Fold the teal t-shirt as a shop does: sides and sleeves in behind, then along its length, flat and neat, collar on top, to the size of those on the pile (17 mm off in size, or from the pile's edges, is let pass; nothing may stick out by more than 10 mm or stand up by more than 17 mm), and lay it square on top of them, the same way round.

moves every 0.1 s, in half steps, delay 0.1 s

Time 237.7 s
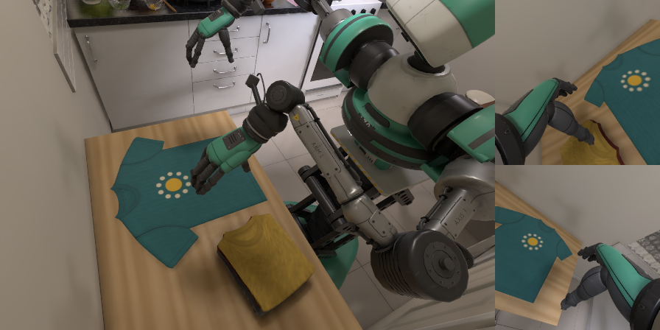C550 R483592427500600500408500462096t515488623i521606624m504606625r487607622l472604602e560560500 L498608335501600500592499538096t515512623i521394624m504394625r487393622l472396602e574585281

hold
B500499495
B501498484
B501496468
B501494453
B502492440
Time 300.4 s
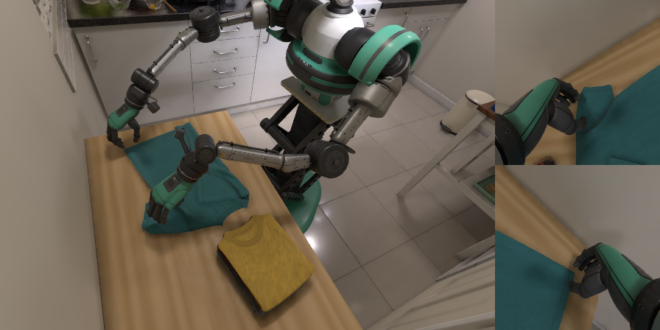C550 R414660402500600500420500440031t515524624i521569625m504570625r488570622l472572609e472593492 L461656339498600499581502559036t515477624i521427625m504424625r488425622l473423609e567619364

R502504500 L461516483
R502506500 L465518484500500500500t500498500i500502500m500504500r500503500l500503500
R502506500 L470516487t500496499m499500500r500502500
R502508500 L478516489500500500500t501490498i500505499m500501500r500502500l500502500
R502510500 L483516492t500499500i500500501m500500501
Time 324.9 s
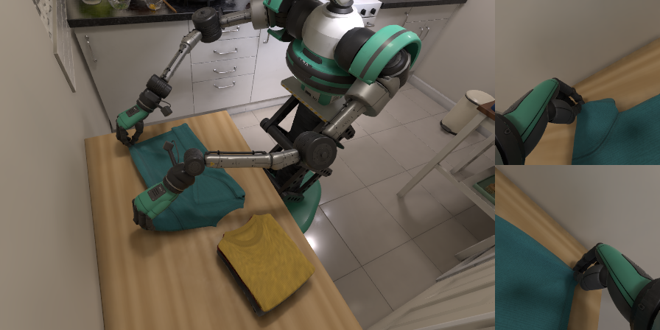C550 R416663404487599490421484441000t512547621i517559626m504556626r488550622l473551610e472597501 L448660333483598487579521558000t515448620i524443626m504452622r488451622l473449609e560618369

R496506499500500498500 L492514492
R498506498501500496500 L491510494500500500500
L495508497
hold
hold
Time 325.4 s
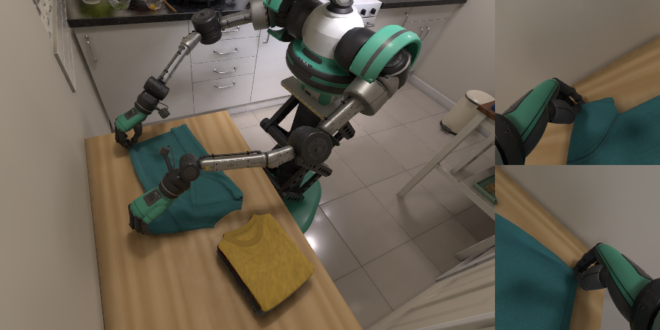C550 R415665403489599492420486441000t512547621i517559626m504556626r488550622l473551610e473597498 L446664331483598487579521558000t515448620i524443626m504452622r488451622l473449609e556615371

hold
hold
R500498500500500502500 L504490501497498503500
R500498500497500503500 L507480504494498507500
R500498502497500505500 L509476504494500509500
R502498502497500505500 L509478506493500511500
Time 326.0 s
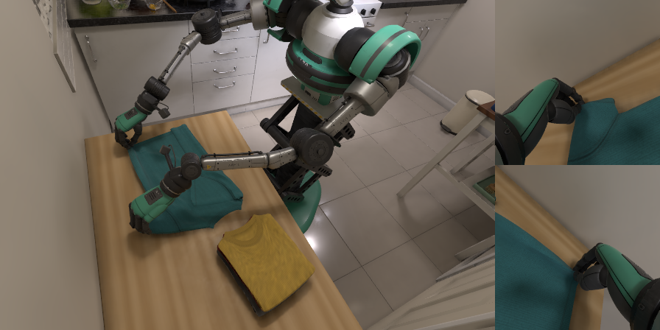C550 R415664403488599491420485441000t512547621i517559626m504556626r488550622l473551610e473597499 L446662331481597485577524558000t515448620i524443626m504452622r488451622l473449609e558617370

R502496502497500505500 L511484507492500510500
R500496500497500505500 L510488508492500508500e526518492
R500498502494500507500 L512490509492500508500e526516492
R502498502494500507500 L514494511494500509500
R502496502494500507500 L518494512493500511500
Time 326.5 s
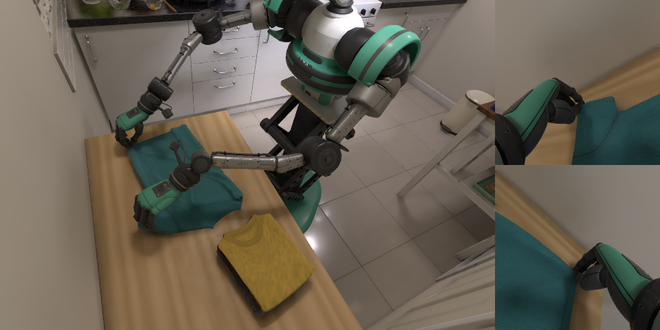C550 R415664403482598487422478442000t512547621i517559626m504556626r488550622l473551610e473599501 L449658333472594479575535556000t515448620i524443626m504452622r488451622l473449609e566622368

R504496501494500507500 L519494515492500510500
R503498503494500507500 L519496515492500510500
R502496502494500509500 L519496515492500508500
R501496504494500509500 L521498515494500509500
R503498503494500509500 L521498515494500509500
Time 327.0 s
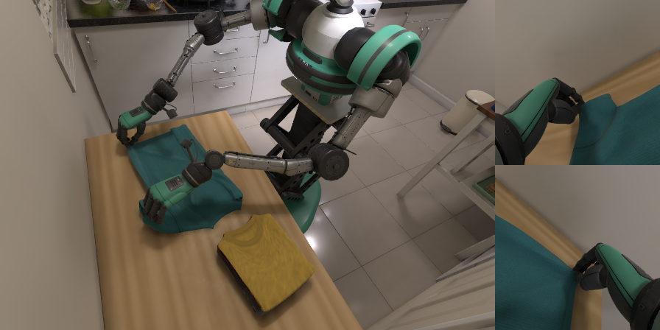C550 R415663404476595482423470443000t512547621i517559626m504556626r488550622l473551610e474601504 L453656336464589473571546553000t515448620i524443626m504452622r488451622l473449609e574628369

R503496503494500507500 L521498515494500509500
R503498503494500507500 L519498515494500507500
R502496502494500507500e502502509 L519500515495500505500
R502496502494500507500 L519500515497500505500
R502496502494500507500 L520500513497500505500
